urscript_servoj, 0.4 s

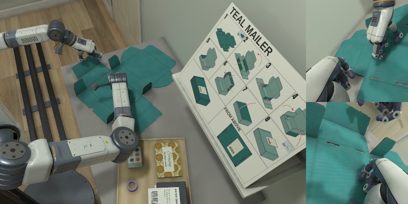R joints 57 16 -80 74 65 -46 -9, 568 57 3, 0 0 -100, 44 90 0, 29, tips 16 17 107, 15 79 109, 6 44 75, -10 40 67, -21 39 60. L joints 33 51 -40 101 65 -53 -10, 564 222 87, 9 -8 -99, -74 66 -12, 28, tips 17 -17 107, 16 -76 107, 6 -44 74, -10 -40 66, -21 -39 60. Torso joints 747. Base. Camera 170 -659 1096, 37 41 -83, 74 -67 0
servoj([1.0030, 0.2794, -1.3917, 1.2961, 1.1363, -0.7966, -0.1510]) # right
rq_move(177) # right
set_thumb([0.016, 0.017, 0.107]) # right
set_index([0.015, 0.079, 0.109]) # right
set_middle([0.006, 0.044, 0.075]) # right
set_ring([-0.010, 0.040, 0.067]) # right
set_little([-0.021, 0.039, 0.060]) # right
servoj([0.5674, 0.8825, -0.6929, 1.7698, 1.1390, -0.9185, -0.1825]) # left
rq_move(180) # left
set_thumb([0.017, -0.017, 0.107]) # left
set_index([0.016, -0.076, 0.107]) # left
set_middle([0.006, -0.044, 0.074]) # left
set_ring([-0.010, -0.040, 0.066]) # left
set_little([-0.021, -0.039, 0.060]) # left
set_torso([0.747])
set_base([0.000, 0.000, 0.0000])

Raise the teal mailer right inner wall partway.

servoj([1.0168, 0.4407, -1.3464, 1.4533, 1.1430, -0.8200, -0.1045]) # right
rq_move(180) # right
set_thumb([0.016, 0.017, 0.106]) # right
set_index([0.016, 0.077, 0.108]) # right
servoj([0.6820, 0.7064, -0.7944, 1.7322, 1.0567, -1.0465, -0.1588]) # left
set_thumb([0.016, -0.017, 0.107]) # left
set_ring([-0.010, -0.040, 0.067]) # left
set_base([0.000, 0.000, -0.0002])
